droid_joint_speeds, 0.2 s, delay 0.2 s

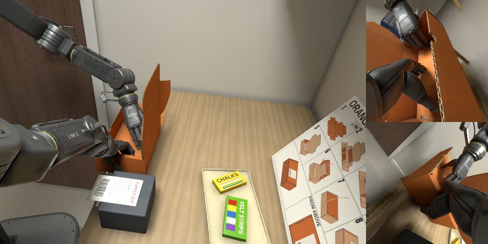R joints 68 41 -115 103 24 -33 21, 460 -114 871, 31 -24 -92, 31 94 -14, 6, tips 13 31 103, 18 50 105, 3 49 103, -11 48 101, -23 50 91. L joints 36 23 -60 77 65 -46 -57, 515 28 863, 25 -1 -97, -7 100 -3, 81, tips 12 11 103, 17 -89 104, 3 -89 105, -11 -90 102, -23 -88 86. Torso joints 863. Base. Camera 482 -645 1442, 21 77 -60, 97 -21 7

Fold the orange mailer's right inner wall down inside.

[-0.45, 0.07, 0.27, 0.09, -1.06, -0.29, 0.28, 1.00, 0.000, 0.000, 0.000, -0.003, -0.006, 0.005, -0.001, 0.002, 0.005, 0.000, 0.000, 0.000, 0.000, 0.000, 0.000, 0.00, 0.00, 0.00, 0.00, 0.00, 0.00, 0.00, 0.00, 0.004, -0.008, 0.001, 0.000, 0.000, 0.000, 0.000, 0.000, 0.000, 0.000, 0.000, 0.000, 0.000, 0.000, 0.000, 0.000, 0.000, 0.000, 0.00]
